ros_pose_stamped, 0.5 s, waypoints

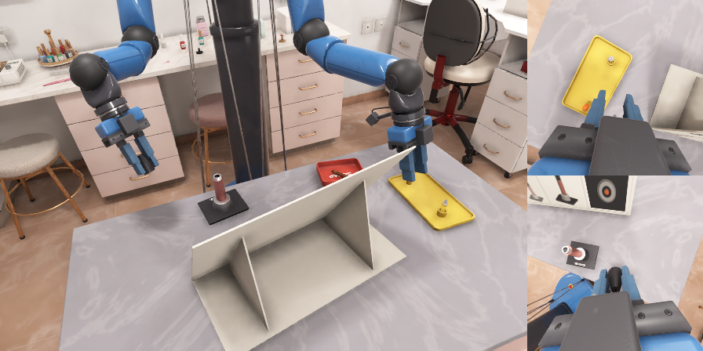R 574 -57 175, 26 42 -87, 85 -53 0, 25. L 455 545 99, 23 24 -94, 71 -70 -1, 34. Base. Camera 1146 339 630, -76 -17 -62, -16 98 -7
right_pose: {position: {x: 0.5743, y: -0.0571, z: 0.1747}, orientation: {x: -0.845, y: -0.471, z: -0.221, w: 0.122}}
right_gripper: {position: 0.0246}
left_pose: {position: {x: 0.4553, y: 0.5447, z: 0.0993}, orientation: {x: -0.910, y: -0.380, z: -0.154, w: 0.067}}
left_gripper: {position: 0.0343}
base: {forward: 0.0000, left: 0.0000, turn_left: 0.000}

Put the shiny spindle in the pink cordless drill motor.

right_pose: {position: {x: 0.5746, y: -0.0571, z: 0.1744}, orientation: {x: -0.845, y: -0.471, z: -0.221, w: 0.122}}
right_gripper: {position: 0.0002}
left_pose: {position: {x: 0.4960, y: 0.6144, z: 0.0995}, orientation: {x: -0.922, y: -0.368, z: -0.116, w: 0.047}}
